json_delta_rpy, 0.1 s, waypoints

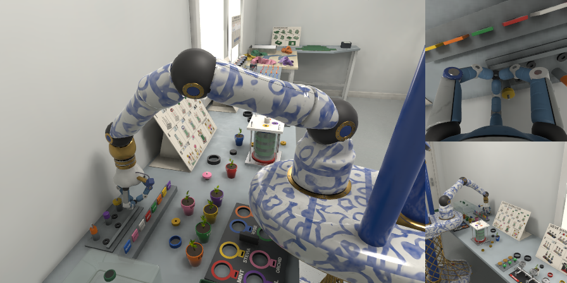R 579 171 40, 0 1 -100, 56 83 1, 13, tips 0 -14 132, 12 7 132, -13 8 132. Base. Camera 60 607 602, 40 -78 -48, -89 -45 -2

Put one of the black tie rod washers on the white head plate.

{"arm": {"position": {"x": -21.8, "y": -39.0, "z": 55.4}, "grip": 0.00, "thumb": {"thumb_x": 0.0, "thumb_y": 2.5, "thumb_z": -1.4}, "index": {"index_x": -4.0, "index_y": -2.0, "index_z": -3.2}, "middle": {"middle_x": 4.9, "middle_y": -2.1, "middle_z": -3.0}}, "base": {"forward": -0.2, "left": 0.7, "turn_left": 0.0}}
